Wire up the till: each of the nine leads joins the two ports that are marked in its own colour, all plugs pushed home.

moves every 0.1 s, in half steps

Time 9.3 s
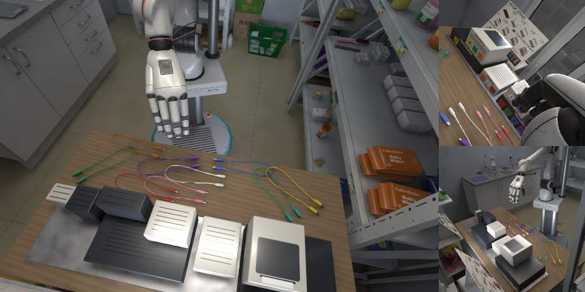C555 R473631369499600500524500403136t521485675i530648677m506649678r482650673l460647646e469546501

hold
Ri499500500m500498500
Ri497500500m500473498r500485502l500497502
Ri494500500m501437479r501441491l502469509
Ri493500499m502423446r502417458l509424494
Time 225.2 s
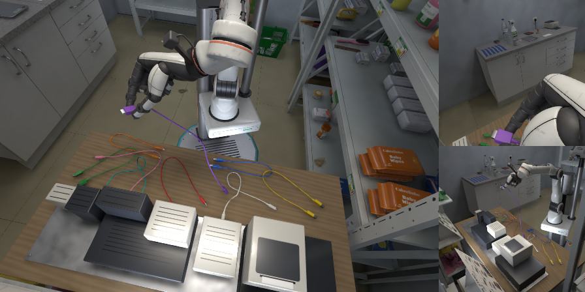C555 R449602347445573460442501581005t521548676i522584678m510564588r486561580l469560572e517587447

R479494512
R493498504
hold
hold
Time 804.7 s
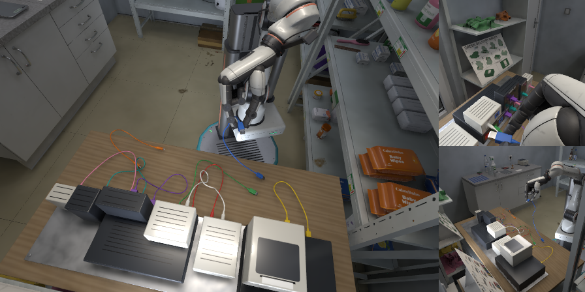C555 R517612345503585448400498491001t521549676i523581678m509564589r486561579l469559572e559602480

R430548489505516504500
R432548488503516505500
R432550488503516505500
R433548487503514505500
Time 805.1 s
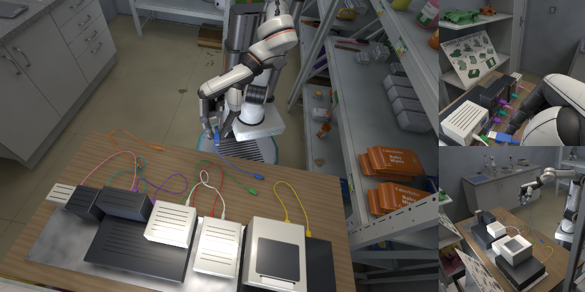C555 R501623342496587451400496501001t521549676i523581678m509564589r486561579l469559572e560601476

R434548484503514505500
R434550484505514504500
R433554482505516504500
R435554481503514505500
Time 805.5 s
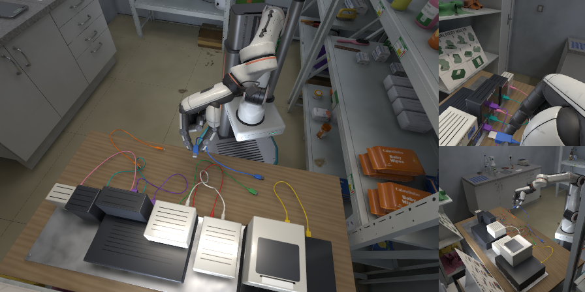C555 R487635339489588454401494511001t521549676i523581678m509564589r486561579l469559572e558601468

R439554481503514505500
R442556481503514505500
R446560476503514505500
R449562474503514505500
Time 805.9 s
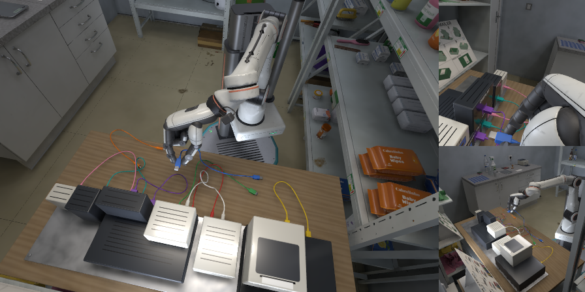C555 R474648335483589458402491520001t521549676i523581678m509564589r486561579l469559572e554601458

R453564473502514503500
R458570473502510503500
R467574476
R474578479499502503500
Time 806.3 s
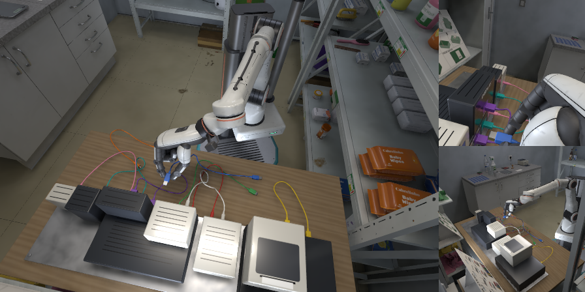C555 R466661330480590461404490525001t521549676i523581678m509564589r486561579l469559572e550603447

R482582483
R491580487
R498572489
R502558492
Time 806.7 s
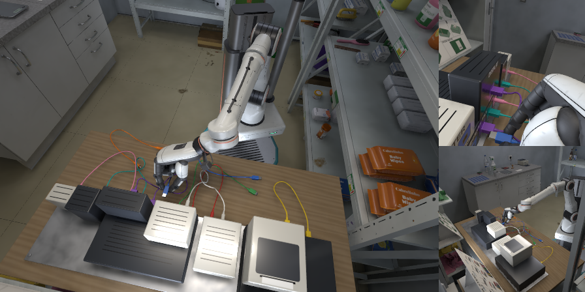C555 R463680326479589460404489526001t521549676i523581678m509564589r486561579l469559572e547605442

R501542494
R501530497
R502514499t504519494
hold
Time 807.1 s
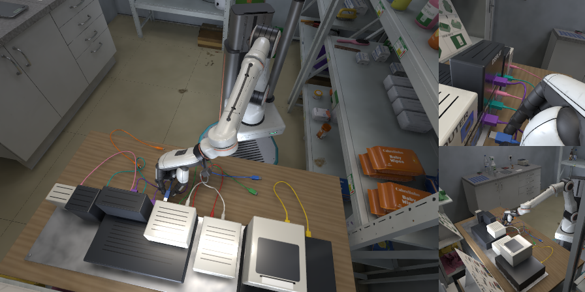C555 R463686325479589460404489526001t521549676i523581678m509564589r486561579l469559572e547606439

hold
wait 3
R502496503
hold
hold
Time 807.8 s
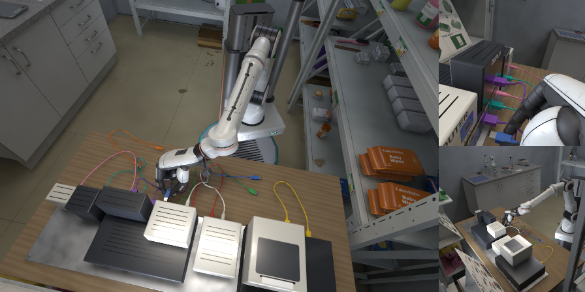C555 R463686325479589460404489526001t521549676i523581678m509564589r486561579l469559572e547606439

hold
R497510492
R496522483497498499500
R496526476496498501500
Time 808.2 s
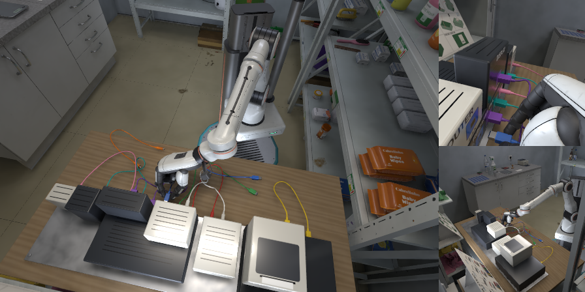C555 R463688323480589460404489525001t521549676i523581678m509564589r486561579l469559572e546607437

R496518476494498502500
R500510486496498501500
R501502497
hold
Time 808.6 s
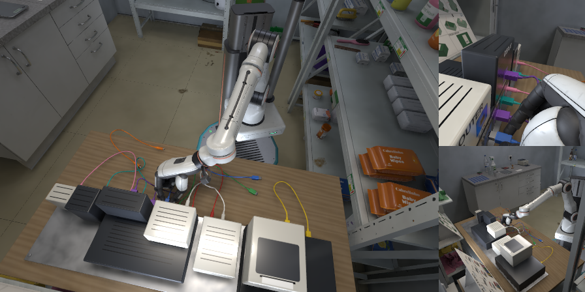C555 R462691320480588457404490525001t521549676i523581678m509564589r486561579l469559572e545608435

hold
R500498500
R501498497
R501498497
R501498497
